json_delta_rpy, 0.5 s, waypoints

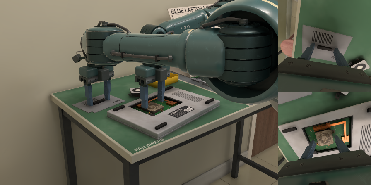R 428 45 38, 0 0 -100, 0 -100 0, 64. L 608 122 17, 0 0 -100, 0 -100 0, 64. Base. Camera -198 721 425, 66 -65 -36, -71 -71 -2

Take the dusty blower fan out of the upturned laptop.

{"right": {"position": {"x": 0.4, "y": -0.3, "z": -11.8}}, "left": {"position": {"x": -0.2, "y": -0.7, "z": 0.4}, "rotation": {"roll": -0.2, "pitch": 0.0, "yaw": -0.1}}, "base": {"forward": -0.4, "left": 0.2, "turn_left": 0.0}}
